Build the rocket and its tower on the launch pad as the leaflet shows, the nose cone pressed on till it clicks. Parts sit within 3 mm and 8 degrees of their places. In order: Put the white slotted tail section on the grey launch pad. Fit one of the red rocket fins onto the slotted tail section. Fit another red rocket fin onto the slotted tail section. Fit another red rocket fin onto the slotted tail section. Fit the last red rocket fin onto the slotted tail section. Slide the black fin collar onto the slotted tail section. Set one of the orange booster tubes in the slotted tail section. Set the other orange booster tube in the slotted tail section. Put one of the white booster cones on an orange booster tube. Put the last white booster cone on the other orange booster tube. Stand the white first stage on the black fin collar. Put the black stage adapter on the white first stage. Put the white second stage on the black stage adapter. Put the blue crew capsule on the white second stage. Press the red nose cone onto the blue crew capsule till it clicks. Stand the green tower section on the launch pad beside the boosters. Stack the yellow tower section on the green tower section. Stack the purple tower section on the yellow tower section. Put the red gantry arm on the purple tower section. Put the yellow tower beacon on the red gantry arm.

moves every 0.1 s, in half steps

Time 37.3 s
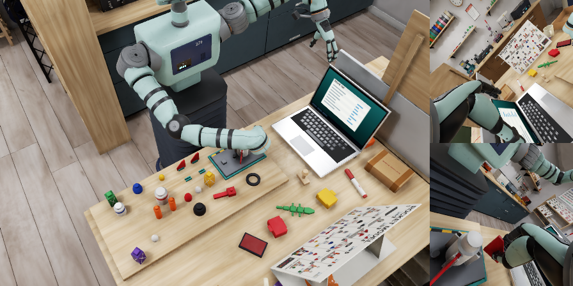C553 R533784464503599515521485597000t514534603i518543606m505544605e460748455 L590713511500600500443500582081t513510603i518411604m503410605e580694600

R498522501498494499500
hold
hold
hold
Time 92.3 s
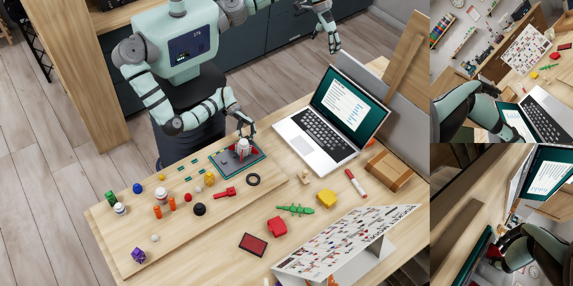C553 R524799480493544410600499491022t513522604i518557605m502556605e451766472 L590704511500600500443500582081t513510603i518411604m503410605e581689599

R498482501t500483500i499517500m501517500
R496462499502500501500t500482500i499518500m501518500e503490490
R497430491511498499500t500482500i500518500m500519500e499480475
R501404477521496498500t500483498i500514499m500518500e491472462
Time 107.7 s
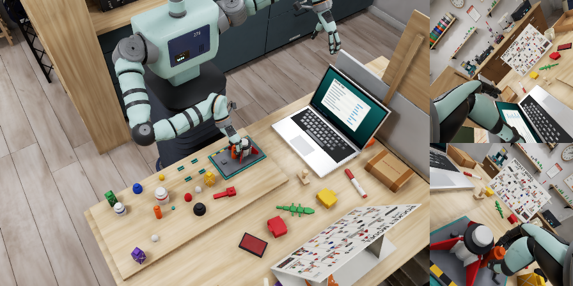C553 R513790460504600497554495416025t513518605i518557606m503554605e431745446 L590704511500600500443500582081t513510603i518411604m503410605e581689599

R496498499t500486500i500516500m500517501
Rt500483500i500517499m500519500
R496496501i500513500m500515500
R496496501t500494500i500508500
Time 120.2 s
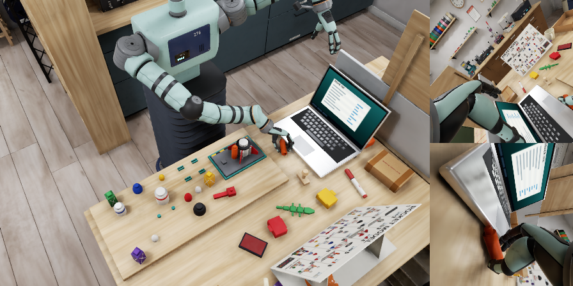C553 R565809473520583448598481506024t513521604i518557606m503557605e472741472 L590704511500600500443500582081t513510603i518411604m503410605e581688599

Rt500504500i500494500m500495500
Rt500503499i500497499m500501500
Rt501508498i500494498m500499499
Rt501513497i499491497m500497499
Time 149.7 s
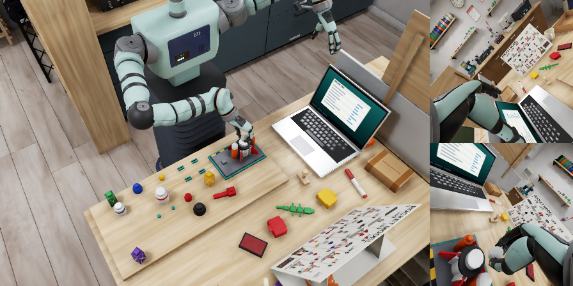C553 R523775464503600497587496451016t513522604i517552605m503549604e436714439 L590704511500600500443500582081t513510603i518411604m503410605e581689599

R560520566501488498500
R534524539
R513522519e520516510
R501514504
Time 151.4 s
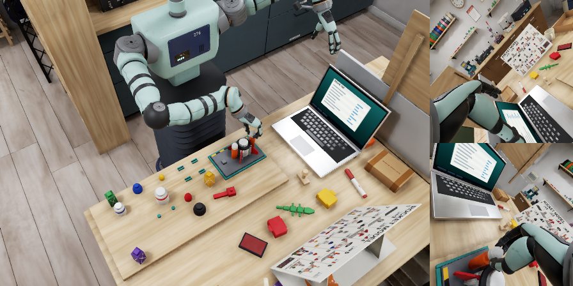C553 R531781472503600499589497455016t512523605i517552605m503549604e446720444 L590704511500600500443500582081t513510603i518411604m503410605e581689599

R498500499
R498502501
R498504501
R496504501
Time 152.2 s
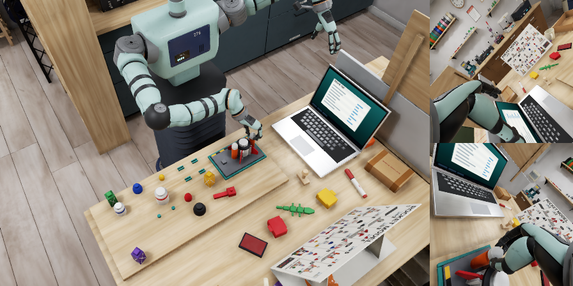C553 R531784471502600499589498455016t512523605i517552605m503549604e447722444 L590704511500600500443500582081t513510603i518411604m503410605e581689599

R496506501
R498504501
hold
hold
hold
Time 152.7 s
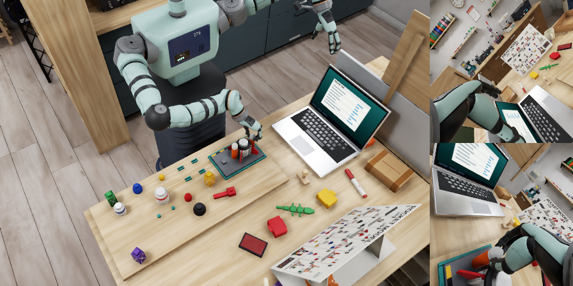C553 R531785472502600499589498455016t512523605i517552605m503549604e447723444 L590704511500600500443500582081t513510603i518411604m503410605e581689599

Rt501505499i500496499m500499500
Rt499500500i500499500m500499500
Rt500499500i500501500m500501500
Rt500499500i500502500m500502500
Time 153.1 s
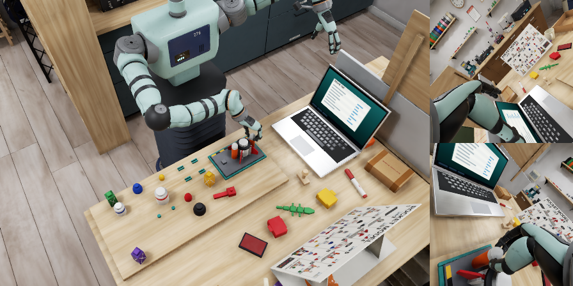C553 R531785472502600499589498455019t511521605i518553605m503550605e447723444 L590704511500600500443500582081t513510603i518411604m503410605e581689599

Rt500498500i500502500m500503500
Rt500497500i500503500m500503500
R498494501t501493500i500508500m500511500
R496486501t501489500i500513500m500516501
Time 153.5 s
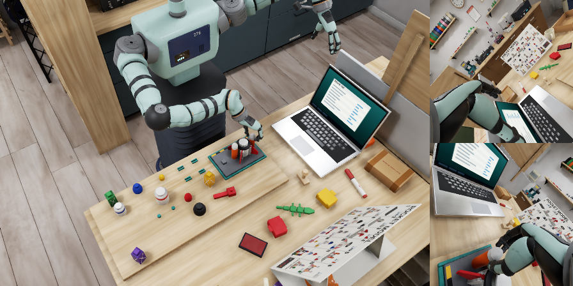C553 R531784472502600499589498455030t512516605i518559605m503558605e447722444 L590704511500600500443500582081t513510603i518411604m503410605e581689599

R492478498t501485500i500517500m500517501
R474472484500498500500t500483500i500518500m501519500
R447470467t500482499i500518500m501519500
R419476451499494498500t500485498i500513499m500518499
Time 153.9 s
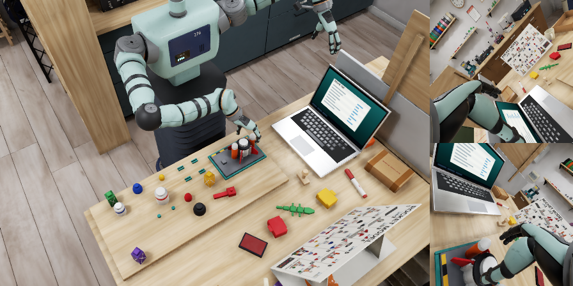C553 R523779466503600499590497456074t512496605i518583606m504581606e440719441 L590704511500600500443500582081t513510603i518411604m503410605e581689599

R398484438499490498500i500510498e383476471
R389494433500488500500e372474480
R387498431500486500500i500504499m500502500e370474494
R390502429499486502500
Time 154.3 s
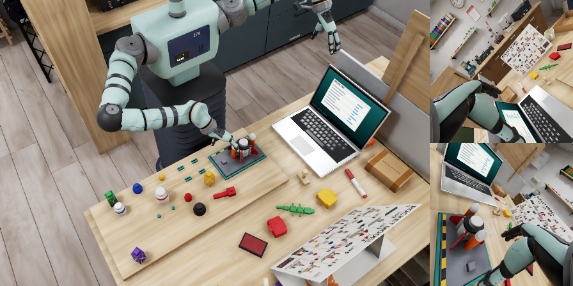C553 R499778451504600498594495465081t512490603i518589604m503590605e412713436 L589704511500600500443500582081t513510603i518411604m503410605e581689599

R390504429501486502500
R388506429501486502500
R388508429501486502500
R390510429501486502500
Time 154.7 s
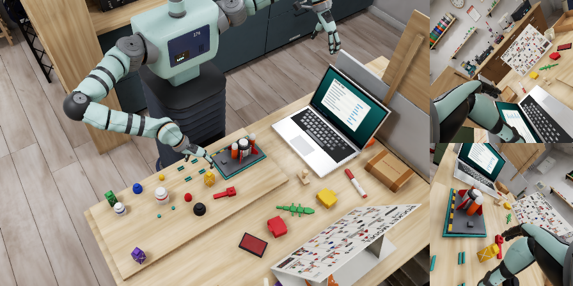C553 R475780435503600499597497476081t512490603i518589604m503590605e387706442 L590704511500600500443500582081t513510603i518411604m503410605e581689599

R392510430500488500500
R393510432500488500500
R395510433499488502500
R411510442499490502500
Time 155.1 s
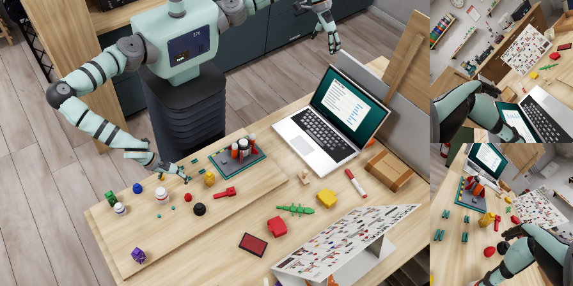C553 R452783419503600500599497484081t512490603i518589604m503590605e373702450 L589704511500600500443500582081t513510603i518411604m503410605e581689599

R428512455500492500500
R450510470
R472508483
R485504493
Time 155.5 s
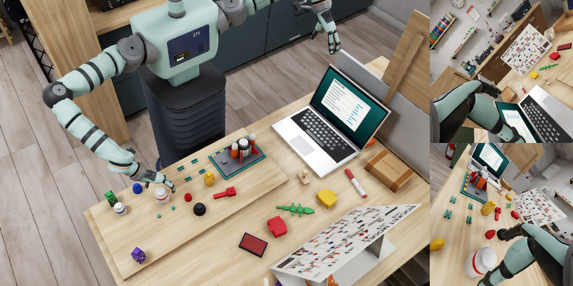C553 R442785413503600500599497486081t512490603i518589604m503590605e369705452 L589703511500600500443500582081t513510603i518411604m503410605e581689599

hold
hold
hold
R499496502
R501496502
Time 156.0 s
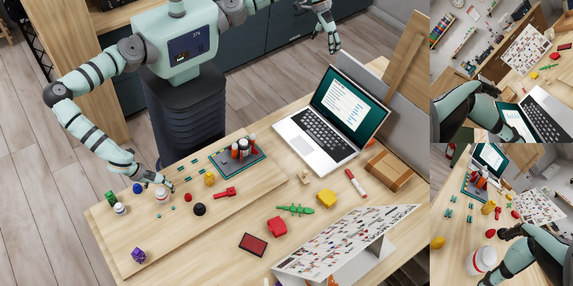C553 R442785413503600500599497486081t512490603i518589604m503590605e369705452 L589704511500600500443500582081t513510603i518411604m503410605e581689599

hold
hold
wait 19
R499500502t500502501i500498501m500499500
R499512502t500511501i500491501m500494500
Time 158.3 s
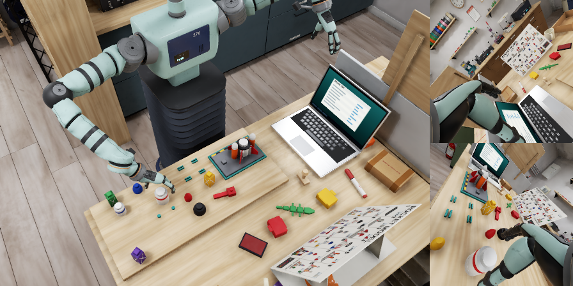C553 R443785413503600500599497486081t512490603i518589604m503590605e369705452 L589704511500600500443500582081t513510603i518411604m503410605e581689599

R499528502t500516501i500486501m500488500
R499536502t500511501i500488500m500488500
R499534502t501508500i500490499m500488500
R499526502i500489500m500488500
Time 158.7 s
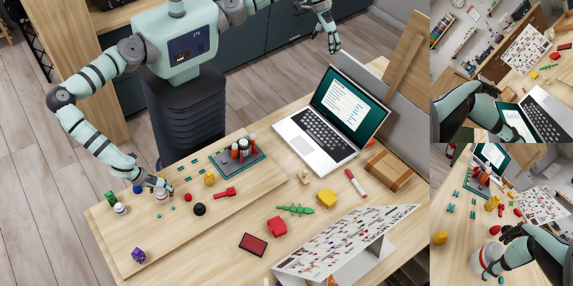C553 R443793413503600500599497486058t512505606i518573605m503576605e370709451 L589704511500600500443500582081t513510603i518411604m503410605e581689599

R499516502t500502498i500493500m500488500e511508491
R499506502t500506499i500495500m500495500
Rt500510500i500496500m500495500
Rt500503500m500499500
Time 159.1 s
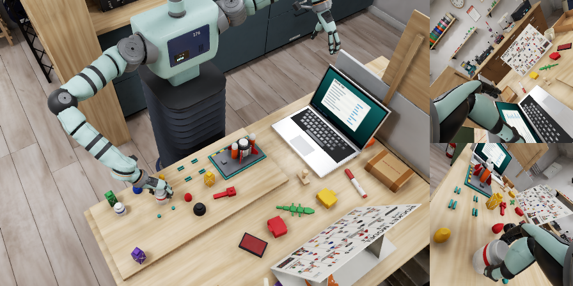C553 R443796413503600500599497486044t513510605i518566605m503566605e371710450 L589704511500600500443500582081t513510603i518411604m503410605e581689599

Rt501511499i500490499m500496499
R499496502t502521496i500483497m500493498
R501486502t502526495i499482496m500492498
R507474506t502528494i499479495m500490498
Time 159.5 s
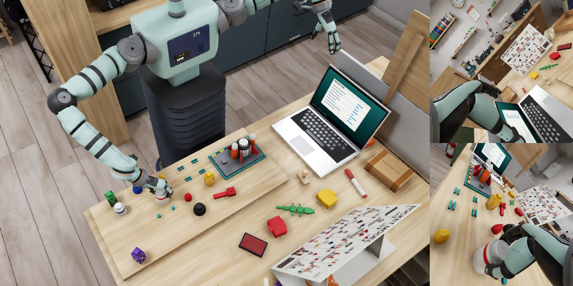C553 R443793413503600500599497486041t513511604i518564605m503564605e371708450 L589704511500600500443500582081t513510603i518411604m503410605e581689599

R525464520499498502500
R550454536500496500500t502527494i499480495m501491498
R573446549500492500500t502525495i499482496m501492498
R587440559500486500500t502523496i499484497m501494499
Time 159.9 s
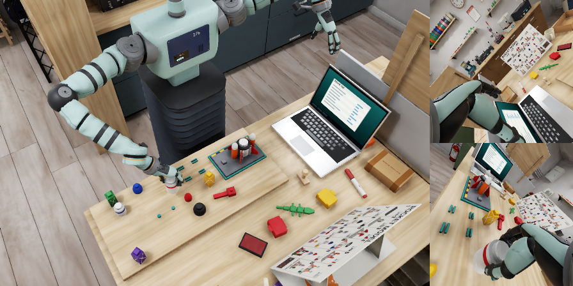C553 R456784422502600499600498491041t513510605i518564605m503563605e374704449 L589703511500600500443500582081t513510603i518411604m503410605e581689599

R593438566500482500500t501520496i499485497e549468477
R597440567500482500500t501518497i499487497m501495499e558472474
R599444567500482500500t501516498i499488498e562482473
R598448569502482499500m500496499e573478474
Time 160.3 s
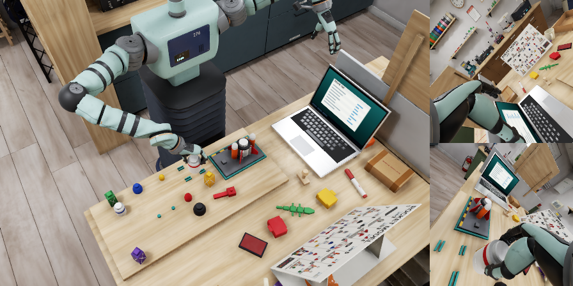C553 R477772436502600500600498505042t513510605i518564606m503563605e386698444 L590704511500600500443500582081t513510603i518411604m503410605e581689599

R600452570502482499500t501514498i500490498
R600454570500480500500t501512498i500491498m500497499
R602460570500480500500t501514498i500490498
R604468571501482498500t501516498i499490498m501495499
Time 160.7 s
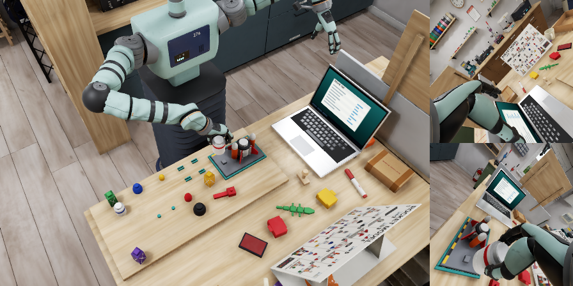C553 R500763452502600500598498520042t513510604i518563605m503564605e406693439 L590704511500600500443500582081t513510603i518411604m503410605e581689599

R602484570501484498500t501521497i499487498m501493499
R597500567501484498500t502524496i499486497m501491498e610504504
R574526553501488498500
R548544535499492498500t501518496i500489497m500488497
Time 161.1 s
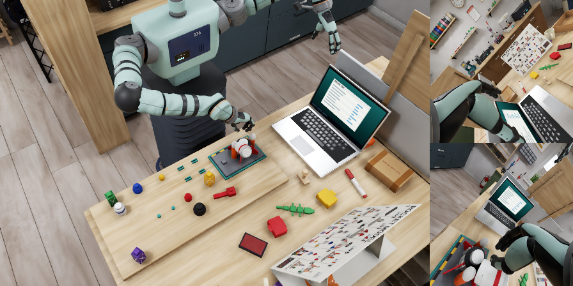C553 R520766465501600501595499530011t514530601i517550603m504556604e430694440 L590704511500600500443500582081t513510603i518411604m503410605e581689599

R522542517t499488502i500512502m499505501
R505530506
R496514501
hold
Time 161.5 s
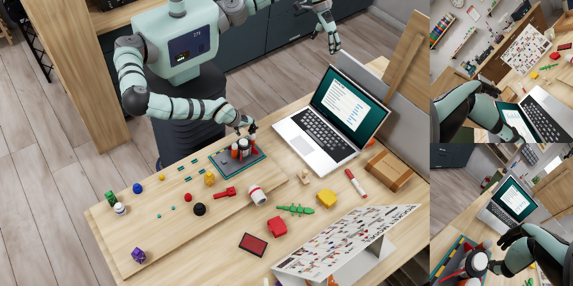C553 R522772466502600501595498531033t513517604i517562605m503562605e435699440 L590704511500600500443500582081t513510603i518411604m503410605e581689599

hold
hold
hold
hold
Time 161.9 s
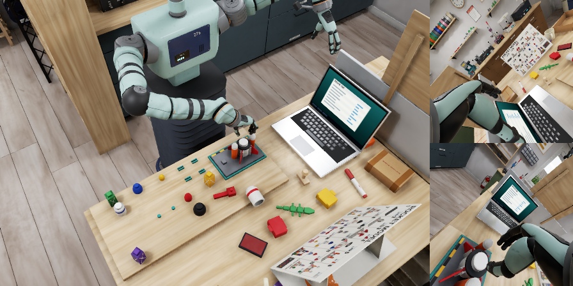C553 R522772466502600500595498531035t513515604i517563605m503563605e434699440 L590704511500600500443500582081t513510603i518411604m503410605e581689599

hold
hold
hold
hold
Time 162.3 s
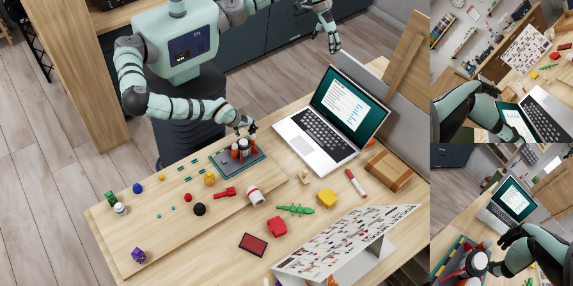C553 R522772466502600501595498531035t513515604i517563605m503563605e434699440 L590704511500600500443500582081t513510603i518411604m503410605e581689599

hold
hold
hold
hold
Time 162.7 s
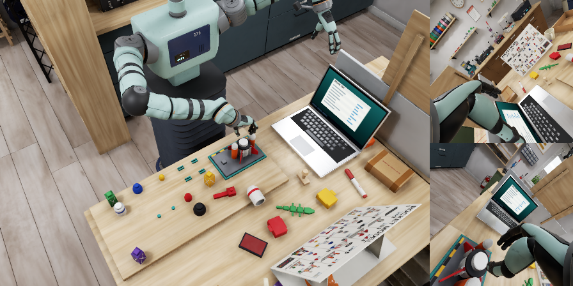C553 R522772466502600500595498531035t513515604i517563605m503563605e434699440 L590704511500600500443500582081t513510603i518411604m503410605e581689599

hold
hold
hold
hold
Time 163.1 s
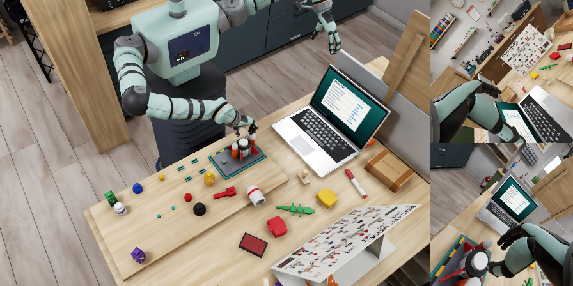C553 R522772466502600501595498531035t513515604i517563605m503563605e434699440 L590704511500600500443500582081t513510603i518411604m503410605e581689599

R498500491t500496500i500505500m500505500
R501506475498498499500t500490500i500510500m500511500
R506514452490496497500t500485500i500515500m500515500
R508520431483494493500t500483500i500517500m500517500
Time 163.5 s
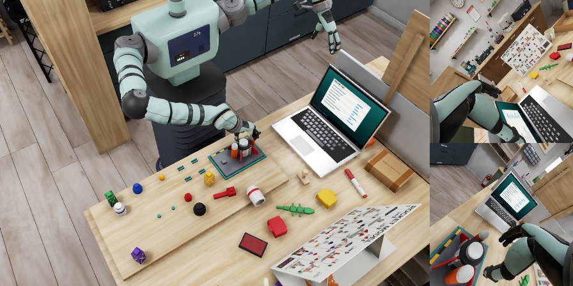C553 R523774458504600496594498533059t513504604i517575605m503575605e434702439 L590704511500600500443500582081t513510603i518411604m503410605e581689599

R511530409476492491500t500483499i500517499m500517500
R513536393470488489500
R513540387467488486500
R513540389467488484500
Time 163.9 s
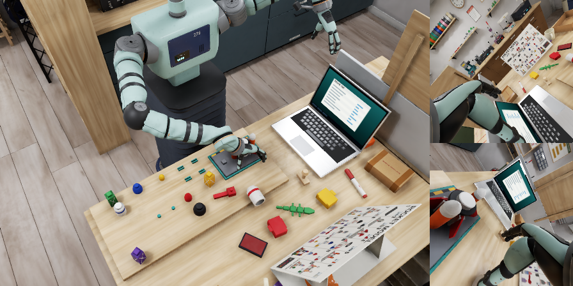C553 R527783434514596475591498542081t513490603i517589604m503589605e433714438 L590704511500600500443500582081t513510603i518411604m503410605e581689599

R510538403471490487500
R509532421478494489500
R507522448488496492500
R504514472493498496500
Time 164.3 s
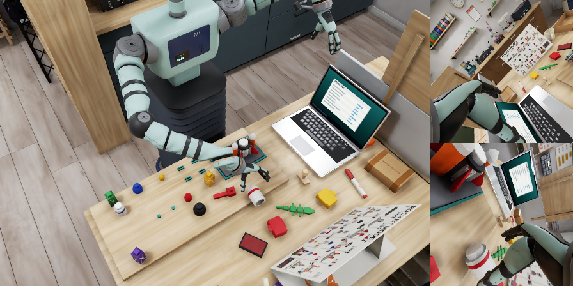C553 R530790418521591465588497547081t513490603i517589604m503589605e434726440 L590704511500600500443500582081t513510603i518411604m503410605e581689599

R500506487
hold
hold
hold
hold
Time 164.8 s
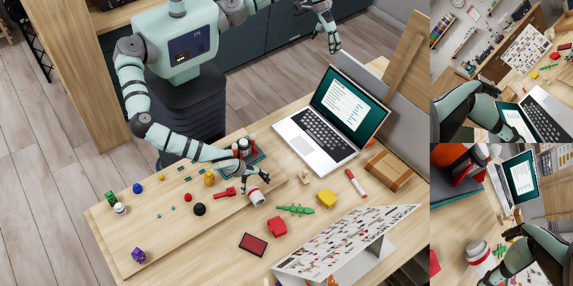C553 R530791417522590463588498547081t513490603i517589604m503589605e434728441 L590704511500600500443500582081t513510603i518411604m503410605e581689599

hold
hold
R495496503
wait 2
R498498501
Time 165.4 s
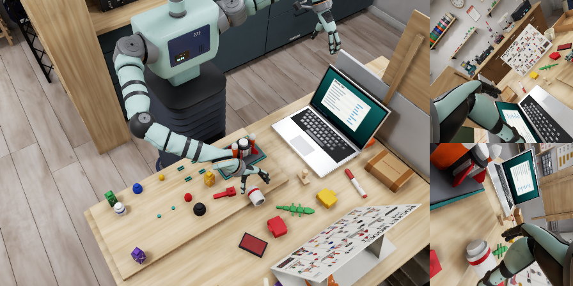C553 R529790417522590463588498547081t513490603i517589604m503589605e434727440 L590704511500600500443500582081t513510603i518411604m503410605e581689599

R498506501t500510501i500495501m500494500e508502502
R498522501t500515501i500489501m500489500
R498534501500500500500t500515501i500487501m500488500
R498536501t500512500i500488500m500488500
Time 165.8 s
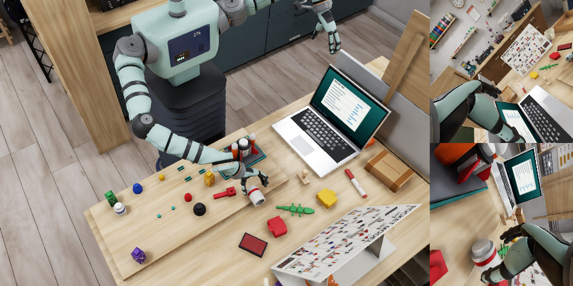C553 R530795417522591464588498547064t513503605i517579605m503579605e435730442 L590704511500600500443500582081t513510603i518411604m503410605e581688599

R498530501t500512500i500489500m500488500
R496522501t500506500i500489500m500488500
R496512501t500506500i500496500m500495500
R498502501t500499500i501501500m500498500
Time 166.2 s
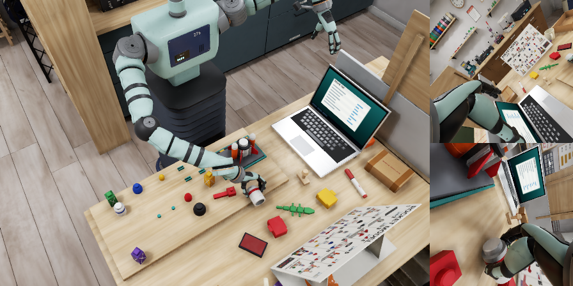C553 R530801417522591464588498547045t513511605i517568606m503568605e436735443 L590704511500600500443500582081t513510603i518411604m503410605e581688599

Rt500507499i500497499
Rt501514498i500492499m501496499
Rt501519497i500488499m501494499
R498494501i500489499
R498490501t501519497i500488499m500493499
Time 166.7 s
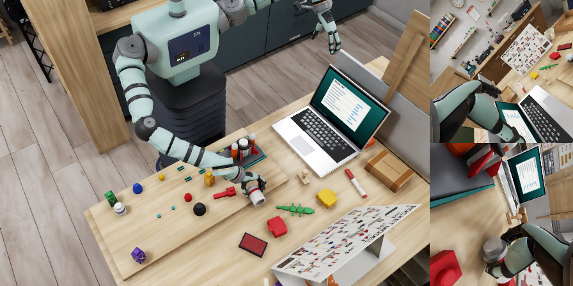C553 R530801417522591464588498547043t513513604i518567605m504568605e436735443 L590704511500600500443500582081t513510603i518411604m503410605e581689599

R498482501
R498472501i499488498
R497468503
R495470503
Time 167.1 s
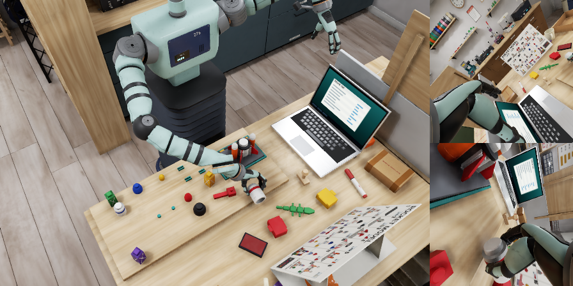C553 R530797418522591464588498547042t513513605i518567605m503567605e435731442 L590704511500600500443500582081t513510603i518411604m503410605e581688599

R498476501
R498486501
R498494501
hold
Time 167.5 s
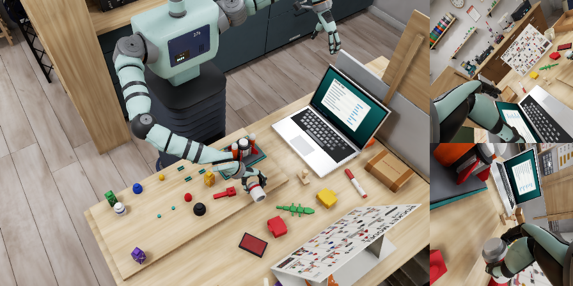C553 R530794417522591464588498547042t513513605i518567605m503567605e435730441 L590704511500600500443500582081t513510603i518411604m503410605e581689599

hold
R496484505502502501500
R497470511506504502500e500472494
R494458521515510507500
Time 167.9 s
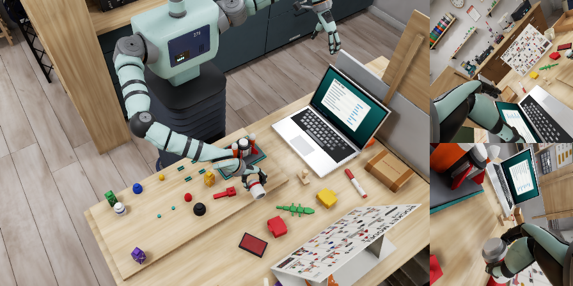C553 R529790419519592466590497544042t513513605i517567605m503567605e435726440 L590704511500600500443500582081t513510603i518411604m503410605e581689599

R492452533526518512500
R493452538537524515500
R493458538543526515500
R492460539547528512500
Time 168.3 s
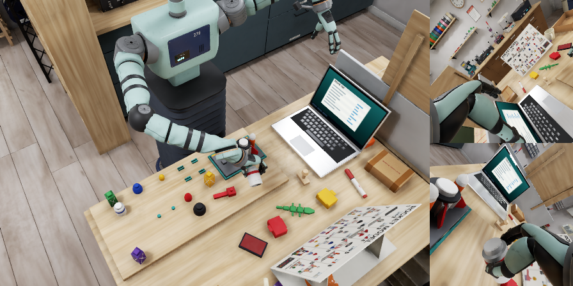C553 R527780429504600496597497523042t513513605i517567605m503567605e435716439 L590704511500600500443500582081t513510603i518411604m503410605e581689599

R492462539549528511500
R490464541548528508500t502519496
R488468540548528506500e490488497
R487470542548528502500
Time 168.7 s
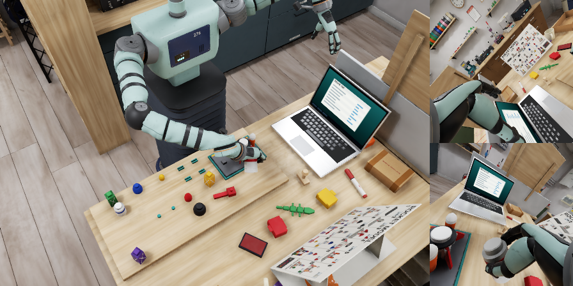C553 R526774438501596528600498503042t513513605i517567605m503567605e434714439 L590704511500600500443500582081t513510603i518411604m503410605e581689599

R487472544549528498500
R487474544547528495500
R487478544545528495500e462528495
R484480545547528491500
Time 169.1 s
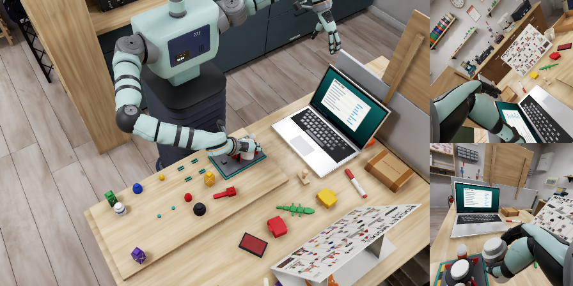C553 R524768449514580558598497480042t513513605i517567605m503567605e426716437 L590704511500600500443500582081t513510603i518411604m503410605e581689599

R484484547545528489500
R486490548544526486500e453550503
R486498548540524485500e452560506
R485512550536522484500e459562511
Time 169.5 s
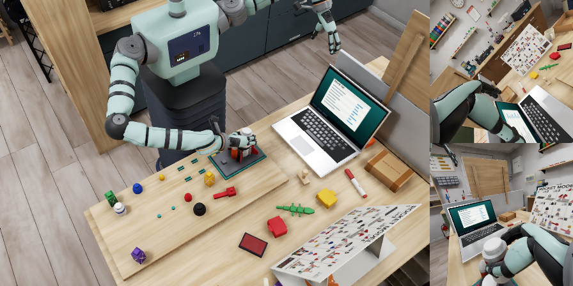C553 R522767460534557575592497460042t513513605i517567605m503567605e415725437 L590704511500600500443500582081t513510603i518411604m503410605e581689599

R486524546529520486500e466564515
R491528531517512491500e483558516
R495526515510504495500e492544514
R498514506505502497500
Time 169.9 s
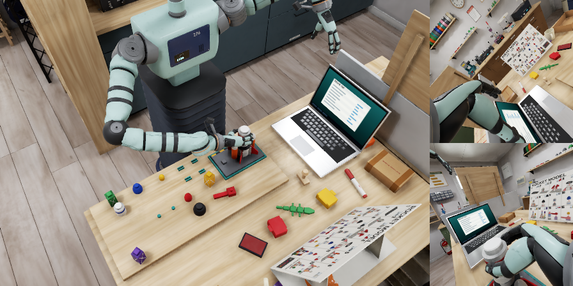C553 R521773465543544578588498453042t513513605i517567605m503567605e410736440 L590703511500600500443500582081t513510603i518411604m503410605e581689599

R498504501
hold
hold
hold
R498500501499500498500
